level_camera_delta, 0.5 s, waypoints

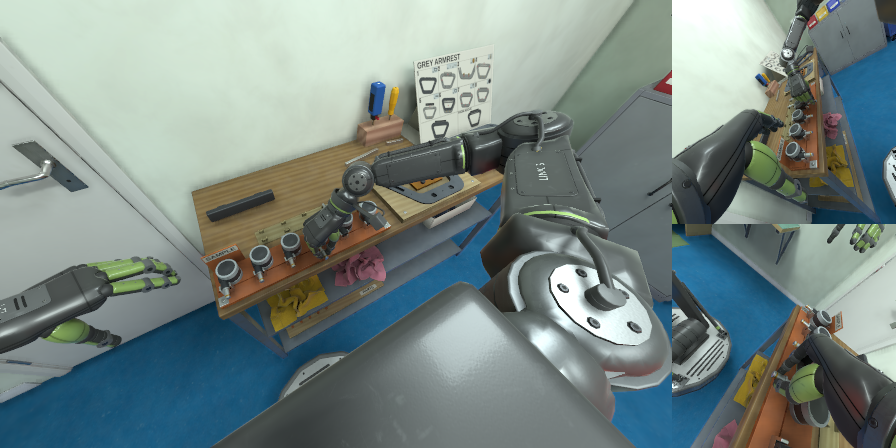R -32 511 300, 2 100 -2, -88 0 -48, 0, tips 15 36 124, 16 56 126, 6 45 63, -10 43 56, -22 42 51. L -304 359 111, 20 95 23, -61 31 -73, 96, tips 15 12 123, 21 -106 124, 4 -106 125, -13 -107 122, -28 -104 102. Base. Head -30 52. Camera 556, 0 79 61, 100 0 0

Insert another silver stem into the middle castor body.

R496500508500500500500t501511496i502488495m500500500r500500500l501499501 L500500500500498500500 B500500500
